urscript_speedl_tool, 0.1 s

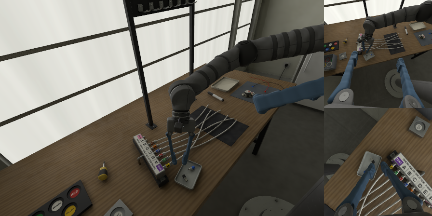R 13 504 351, -10 89 -44, -99 -10 3, 18. L 217 172 238, -34 70 63, 93 13 35, 124. Camera 584, -6 59 81, 99 11 0

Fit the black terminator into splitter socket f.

speedl(in_tool([0.007, -0.009, 0.005, 0.41, -0.01, -0.52]), a=5) # right
rq_move(217) # right
speedl(in_tool([0.000, 0.000, 0.000, 0.00, 0.00, 0.00]), a=5) # left
rq_move(0) # left
